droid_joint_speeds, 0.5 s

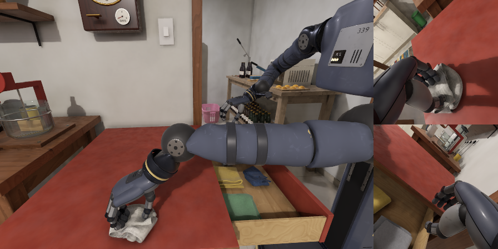R joints -12 69 -32 137 -13 -49 74, 404 -251 883, 34 4 -94, 93 13 34, 39, tips 15 20 124, 21 74 125, 4 74 125, -13 75 122, -27 77 109. L joints 51 17 -37 46 28 -48 16, 748 242 827, 5 1 -100, -100 1 -5, 29, tips 15 -25 124, 21 -69 125, 4 -68 125, -12 -69 122, -27 -71 109. Torso joints 734. Base. Camera 625 548 1161, -1 -94 -35, -100 2 -3

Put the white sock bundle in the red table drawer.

[0.00, 0.00, 0.00, 0.00, 0.00, 0.00, 0.00, 0.58, 0.000, 0.000, 0.000, 0.000, 0.000, 0.000, 0.000, 0.000, 0.000, 0.000, 0.000, 0.000, 0.000, 0.000, 0.000, -0.09, 0.05, 0.00, 0.21, -0.06, -0.08, 0.10, 0.70, 0.002, -0.001, 0.002, 0.000, 0.000, 0.000, 0.000, -0.001, 0.002, 0.000, 0.000, 0.000, 0.000, 0.000, 0.000, 0.000, 0.000, 0.000, 0.000]
